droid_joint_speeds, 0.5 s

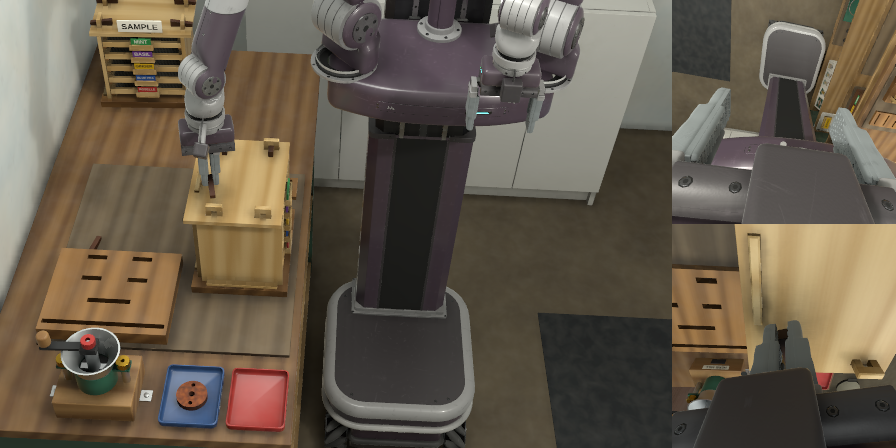R joints 49 11 37 106 5 24 113, 282 -428 256, 5 0 -100, -23 97 -1, 9. L joints -26 -15 19 126 0 50 26, 273 87 413, 0 0 -100, 0 -100 0, 94. Torso joints 901. Base. Camera 1536 -191 1457, -69 0 -72, -3 100 3

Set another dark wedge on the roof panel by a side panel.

[-0.02, 0.08, 0.04, -0.04, 0.04, -0.08, -0.03, 1.00, 0.00, 0.00, 0.00, 0.00, 0.00, 0.00, 0.00, 0.00, 0.000, 0.000, 0.000, 0.000]
